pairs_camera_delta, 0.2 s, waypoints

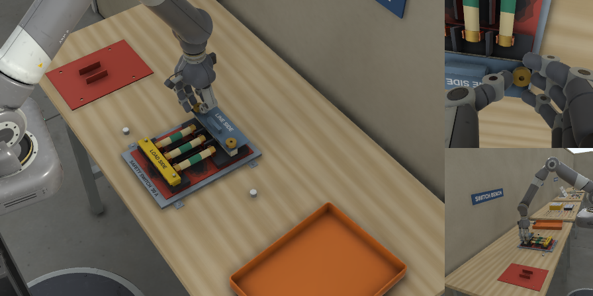R -65 -124 1888, 4 66 75, -63 -57 53, 24, tips 0 -20 175, 30 14 175, 0 27 178, -30 15 176. Base. Camera 2293, -4 -66 -75

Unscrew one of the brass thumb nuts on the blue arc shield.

position x=-1 y=-2 z=+2 rotation rx=-1.1 ry=-19.0 rz=-21.9 grip=-15 thumb thumb_x=+0 thumb_y=+11 thumb_z=-5 index index_x=+0 index_y=+0 index_z=+0 middle middle_x=+0 middle_y=-12 middle_z=-3 ring ring_x=+0 ring_y=+0 ring_z=+0 | base forward=+0 left=+0 turn_left=+0.0
